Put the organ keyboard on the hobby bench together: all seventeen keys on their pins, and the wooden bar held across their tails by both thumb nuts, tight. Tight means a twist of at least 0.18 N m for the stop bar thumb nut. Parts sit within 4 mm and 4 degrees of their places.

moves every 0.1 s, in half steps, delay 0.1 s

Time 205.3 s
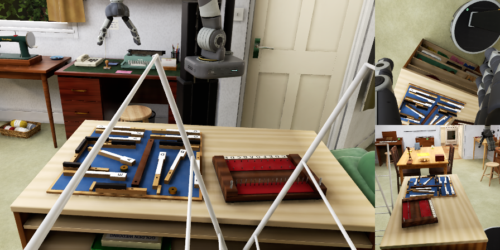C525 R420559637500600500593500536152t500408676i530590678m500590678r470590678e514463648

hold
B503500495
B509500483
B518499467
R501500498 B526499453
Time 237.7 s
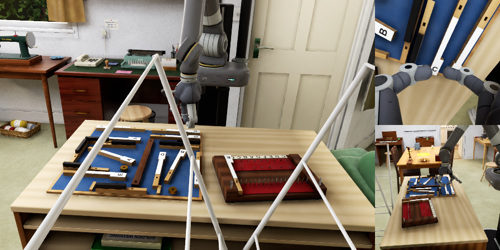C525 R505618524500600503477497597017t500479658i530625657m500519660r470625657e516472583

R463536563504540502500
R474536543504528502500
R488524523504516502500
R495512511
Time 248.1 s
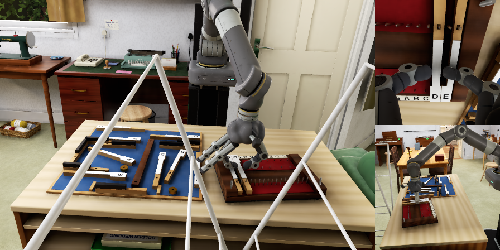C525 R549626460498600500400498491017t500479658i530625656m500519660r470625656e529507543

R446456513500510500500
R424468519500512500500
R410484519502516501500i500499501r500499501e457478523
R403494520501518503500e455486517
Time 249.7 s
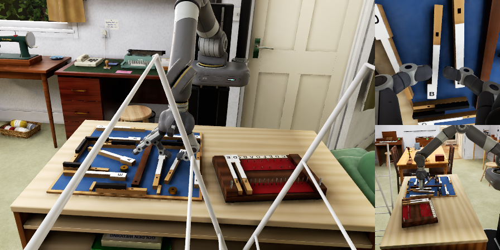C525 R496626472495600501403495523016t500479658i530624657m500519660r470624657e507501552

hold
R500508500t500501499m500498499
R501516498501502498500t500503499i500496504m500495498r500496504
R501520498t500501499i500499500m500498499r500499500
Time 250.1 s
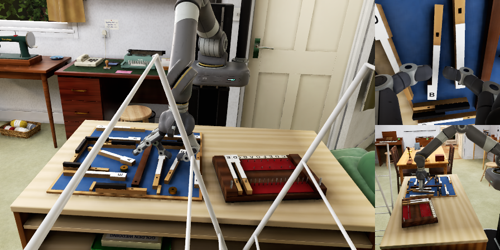C525 R496627472495600501403495523015t500480658i530624657m500518660r470624657e507501552

R500520500t500502499i500497503m500496498r500497503e492512494
R500516500t500500501i500502498m500502501r500502498e493510497
R500510500m500502501e497506497
R500506500e499502497
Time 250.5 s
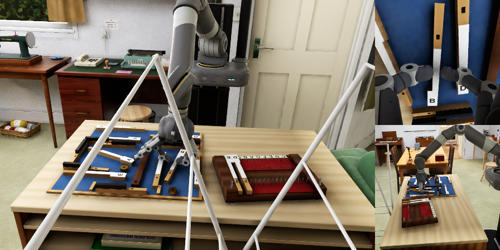C525 R496631471495600501403495524011t500481657i530623659m500516659r470623659e506504550

R500504500i500504496r500504496e499502497
Re500502500
hold
hold
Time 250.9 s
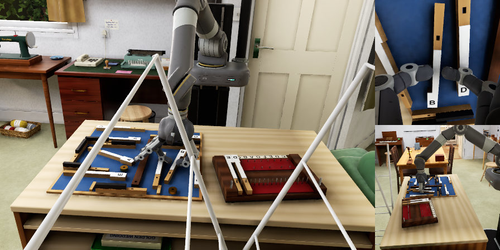C525 R496632471495600501403495524013t500481658i530621660m500517660r470621660e506504550

Ri500503497
Rt500505500m500496501r500503497
hold
Rt500505500m500495500
Rt500504500m500494500
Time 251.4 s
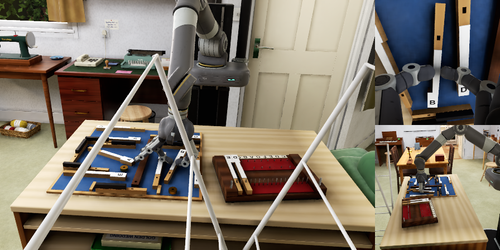C525 R496631471495600501403495524007t500484658i530621661m500514661r470621660e506504550

Rt500501500m500498500
Rt500501498i500503497m500496497r500503497
Rt500503497i500500499m500493495r500499500
Rt500505496i500496503m500491494r500496504
Rt500505497i500494505r500494505
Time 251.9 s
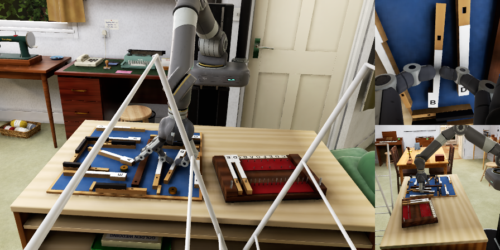C525 R496631471495600501403495524005t500485658i530619662m500513661r470619662e506504550

R502496501i500495504m500490495r500494504
R500490500i500496503r500494504
R500482500t500506497r500495504
R500474500i500497502r500493504
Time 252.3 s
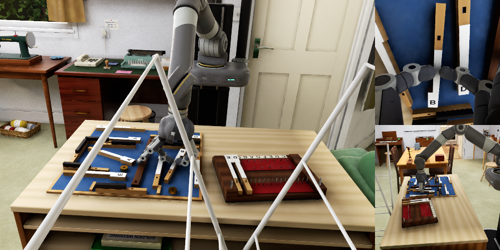C525 R496631471495600501403495524005t500485658i530611668m500513661r470611668e506504550

R500468500
R500466500
R500472500i500499500m500491495r500495503
R500480500i500499501r500494503
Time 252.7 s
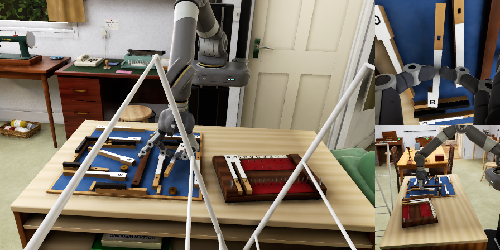C525 R496624471495600501403495524005t500485658i530608670m500512661r470604672e507500553

R500490500i500497501
Ri500496502
Rr500497501
Ri500495503r500497501
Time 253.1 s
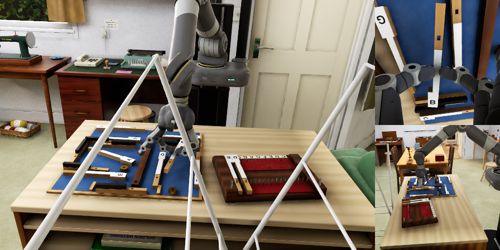C525 R496621471495600501403495524005t500485658i530604672m500512661r470598675e507499553

Ri500504497r500506497
Ri500506496r500506497
Ri500506496r500506497
Ri500506496r500506497
Ri500506496r500506497
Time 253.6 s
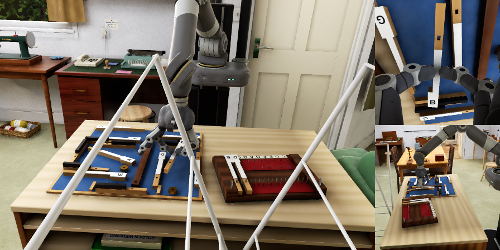C525 R496621471495600501403495524005t500485658i530607670m500512661r470602673e507499553

Ri500506496r500506496
Ri500506496r500506496
Ri500506496r500506496
hold
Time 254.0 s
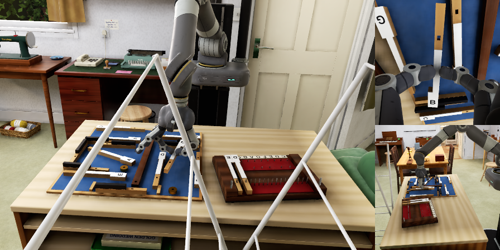C525 R496621471495600501403495524005t500485658i530614665m500512661r470609669e507499553

hold
R506492501i500508493r500513489
R514480498500498500500r500513489
R536466492500494500500r500511491
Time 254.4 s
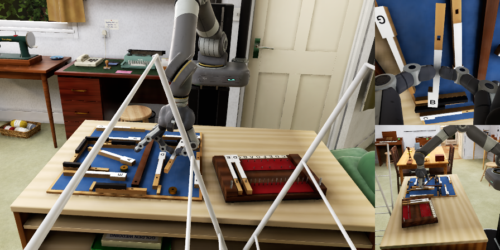C525 R496621471495600501403495524005t500485658i530620661m500512661r470615665e507499554

R560460487501490498500
R582472482501488498500e526494496
R597488480501486498500
R602498478501484498500
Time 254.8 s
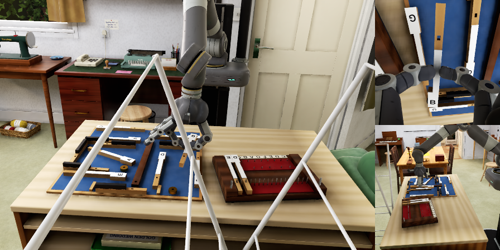C525 R509614469496600501402496517005t500485658i530626656m500512661r470627655e512496554

R606500477501484498500
R606500477500484496500
R605500477500484496500
R602502478499486497500e536522479
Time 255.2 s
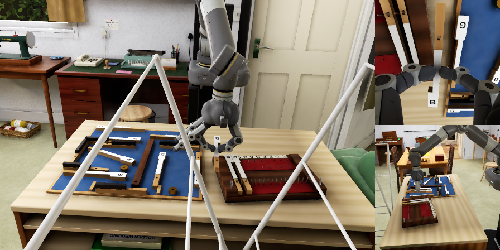C525 R532613463498600501400498505005t500485658i530626656m500512661r470626655e522499550

R602506478499486497500
R587516482499486497500
R567526486499490497500
R542526490499494497500
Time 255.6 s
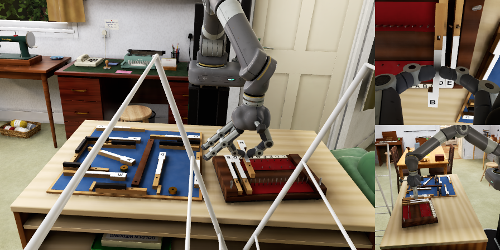C525 R554615459499600501400499494005t500485658i530626656m500512661r470626655e530504544

R518518493
R505508498
R500500500
hold
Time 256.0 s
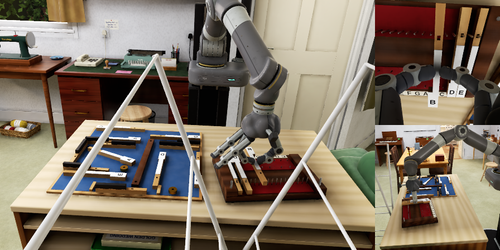C525 R560620457500600501400500491005t500485658i530626656m500512661r470626656e533508542

hold
R499502502
R499506502500498500500
R499510502
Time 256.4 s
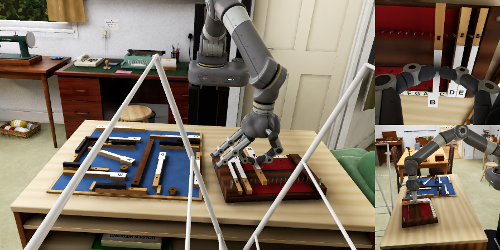C525 R560620457501600501400501491005t500485658i530626656m500512661r470626656e533508542

R500512500
R500516500
R500520500
R500520500
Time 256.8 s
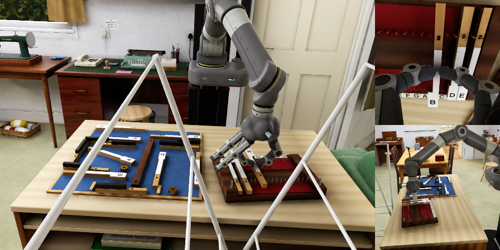C525 R560622457500600501400501490005t500485658i530626656m500512661r470626656e533509541

R500518500
R500512500
R500508500
R500504500
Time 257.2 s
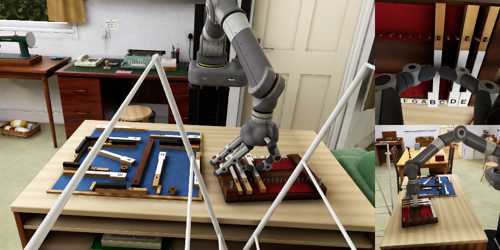C525 R560626457500600501400501490005t500485658i530626656m500512661r470626656e533511540

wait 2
R499500502t500505497m500493496
Rt500502499m500498499
Rt500499500m500501500
Rt500497500m500502500
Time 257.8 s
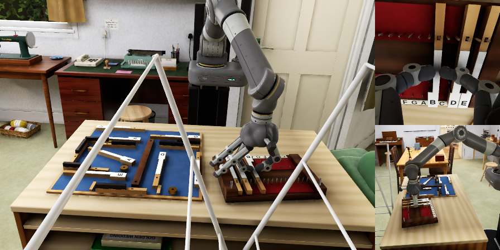C525 R560627457500600501401501490005t500485658i530626656m500513661r470626656e533511540

Rt500496500m500504500
Rt500496500m500505500
Ri500499501m500503500r500499501
hold
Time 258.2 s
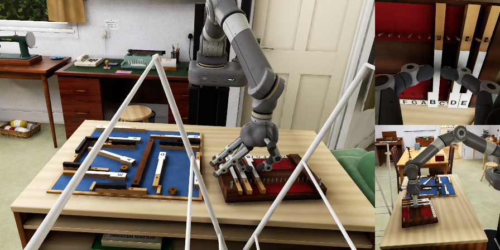C525 R560627457500600501400501490011t500481658i530626656m500516661r470626656e533511540

R500498500
R499492502r500499501
R496482505500504500500
R482466516500512500500
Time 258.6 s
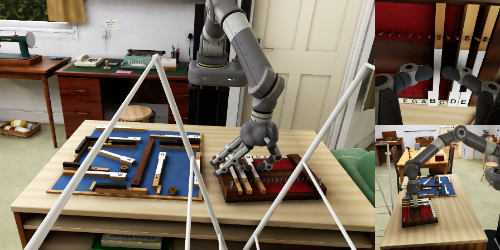C525 R560626458500600501400501490014t500480658i530625657m500517661r470625657e533511541

R467454529500522500500
R450460548500536500500
R436476561501546498500e464440545
R425490570503550499500e464444547
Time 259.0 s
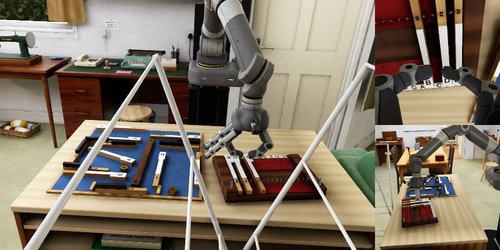C525 R551618466501600500401501512014t500480658i530625657m500517661r470625657e530501547

R422498572502554501500e473450547
R424500573502554501500
R425500574502554501500
R424500573502554501500
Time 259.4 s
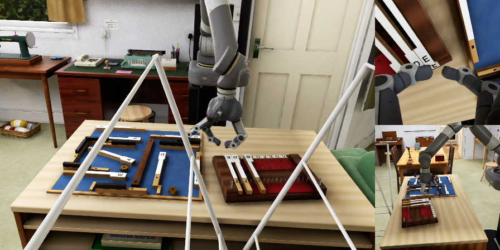C525 R534617482501600500414501551014t500480658i530625657m500517661r470625657e523489558

R422500572502554501500
R424500573502554501500
R424500573502554501500
R424498573502554501500
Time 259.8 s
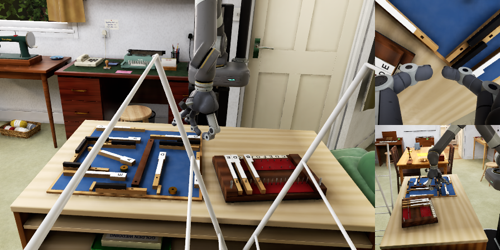C525 R517617498501600500443501582014t500480658i530625657m500517661r470625657e520480569

R424500573502552501500
R424508571502552501500e481482533
R426516568501552503500
R435528558501544503500
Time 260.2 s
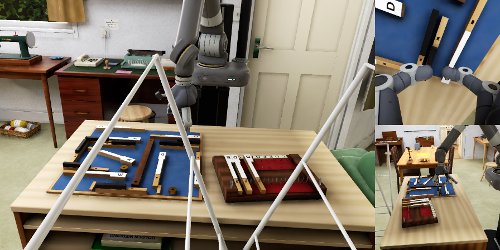C525 R500618515501600500482501598014t500480658i530625657m500517661r470625657e517475577

R450536548502534501500
R470530528502522501500
R485518513500510500500
R496508505
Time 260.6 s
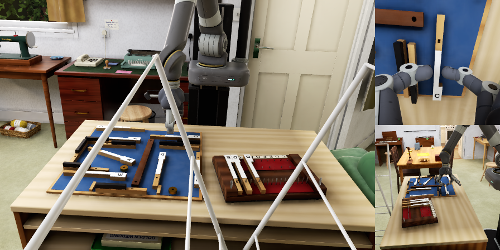C525 R490625523500600500505500600014t500480658i530625657m500517661r470625657e514476577

hold
hold
R503508499501500503500
R503516499
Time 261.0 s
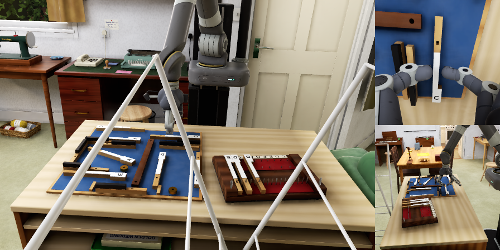C525 R490626524500600500505500600014t500480658i530625657m500517661r470625657e513476577

R501520498
R498520499
R499516502
R500512500
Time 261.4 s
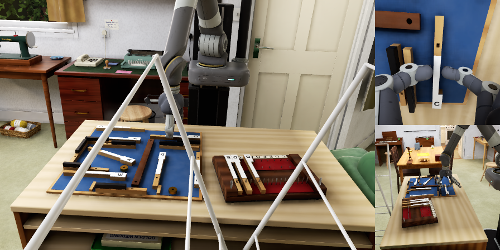C525 R490630524499600500505500600014t500480658i530625657m500517661r470625657e513478574

R500506500
R500504500
hold
hold
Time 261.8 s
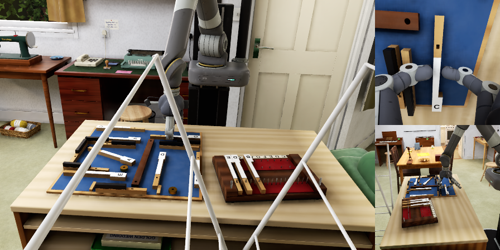C525 R490632524499600500505500600014t500480658i530625657m500517661r470625657e512479573

hold
Rt500506499m500494499
hold
Rt500505500
Rt500504500m500495500
Rt500499500i500499501m500498499
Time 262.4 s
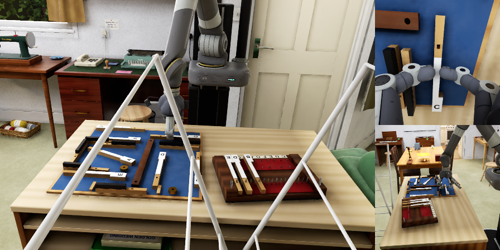C525 R490631524499600500505500600005t500484658i530625657m500513660r470625657e512479573

Rt500501498i500497503m500494497r500497502
Rt500503496i500493506m500491494r500493506
Rt500504497i500491507m500492495r500493506
R500498500t500506497i500492507m500491495r500492506
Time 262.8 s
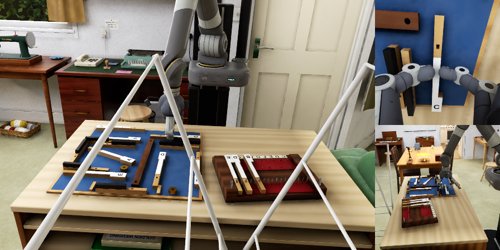C525 R490632524499600500505500600005t500483658i530620661m500512660r470620661e512479573

R500494500i500492506r500492506
R500486500i500492505r500492506
R500476500i500492505r500492505
R500470500i500492505r500492505
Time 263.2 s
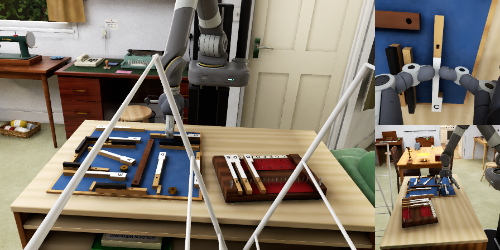C525 R490629524499600500505500600005t500484658i530609669m500512660r470611668e513478574

R500468500i500492505r500494504
R500470500i500493504r500493504
R500476500
R500486500i500497501r500498501
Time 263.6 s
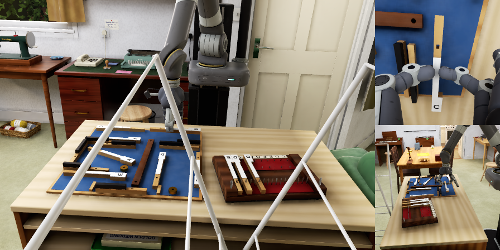C525 R490623524499600500505500600005t500484658i530601674m500512660r470602673e515475578

R500494500i500497501r500498501
hold
Ri500496501m500492496
hold
